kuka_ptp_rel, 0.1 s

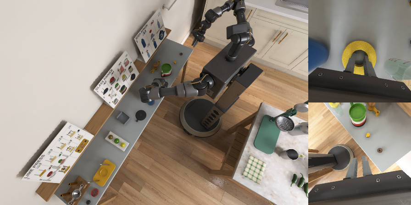R joints 106 46 -107 127 -54 4 -85, 449 -172 1045, 9 42 -90, 98 -21 0, 15. L joints 80 52 -124 122 -45 -44 -28, 428 335 818, 35 3 -94, 8 -100 0, 23. Torso joints 787. Base. Camera -133 793 2250, 32 -22 -92, -69 -72 -7

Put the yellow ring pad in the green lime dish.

L: PTP_REL {A1 1.60, A2 0.20, A3 0.15, A4 1.46, A5 -2.23, A6 0.45, A7 2.03}
L: GRIP(24.8)
